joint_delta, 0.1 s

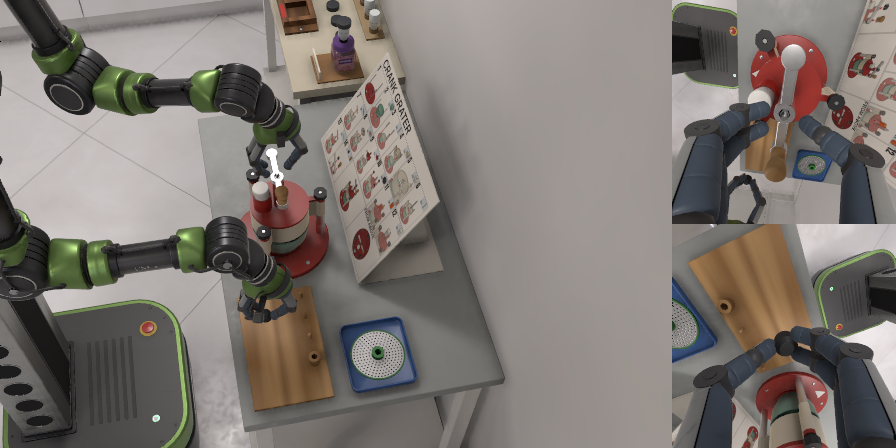R joints 4 -9 104 -8 -59 -166, 457 -259 148, -6 2 -100, -96 28 7, 12, tips 0 -15 144, 12 15 146, -12 14 146. L joints -29 10 100 -19 -79 -149, 524 7 257, -5 0 -100, 100 5 -5, 29, tips 0 24 145, 12 -22 146, -12 -23 146. Torso joints 800. Base. Camera 407 -1062 1570, 13 56 -82, 98 -20 2

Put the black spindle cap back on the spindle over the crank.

R483512601497383500488t500517493i500485494m500485494 L522476556480462524544t500525501i500474500m500475500 B500500500
